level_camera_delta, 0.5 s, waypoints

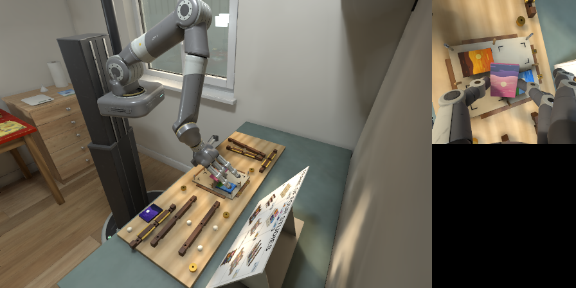R 11 653 783, 44 88 14, 64 -20 -74, 52, tips 0 -39 176, 30 105 171, 0 36 178, -30 102 173. Base. Camera 729, 0 54 84, 100 -1 0

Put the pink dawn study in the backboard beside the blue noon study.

R511470503497476506485t500505499i500495502m500493498r500499500 B500500500
